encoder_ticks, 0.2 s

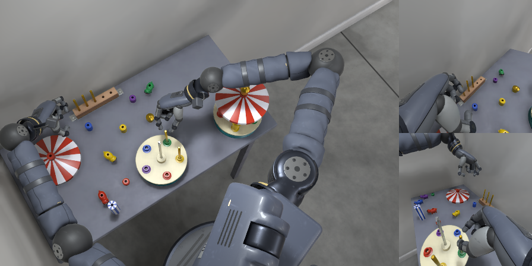R joints 88 75 -104 119 104 -30 18, 451 -188 971, -21 51 -83, 92 40 1, 8, tips 15 31 125, 15 63 126, 7 43 73, -10 40 66, -22 40 58. L joints 70 3 -38 39 73 -74 -15, 685 -13 988, -31 -33 -89, -73 68 0, 25, tips 16 -19 107, 17 -75 107, 6 -43 74, -10 -40 66, -21 -39 59. Torso joints 709. Base. Camera 104 154 2216, 19 -30 -94, -77 -63 4
3051,2899,862,3399,3230,1703,2254,8,15,31,125,15,63,126,7,43,73,-10,40,66,-22,40,58,2847,2082,1614,2486,2884,1206,1878,25,16,-19,107,17,-75,107,6,-43,74,-10,-40,66,-21,-39,59,709,0,0,2048

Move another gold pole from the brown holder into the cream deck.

3125,2897,829,3422,3132,1702,2426,8,15,30,125,15,63,126,6,44,74,-10,40,66,-21,39,59,2847,2081,1614,2484,2884,1206,1876,25,16,-20,107,17,-74,107,6,-44,74,-10,-40,66,-21,-39,59,709,0,0,2048
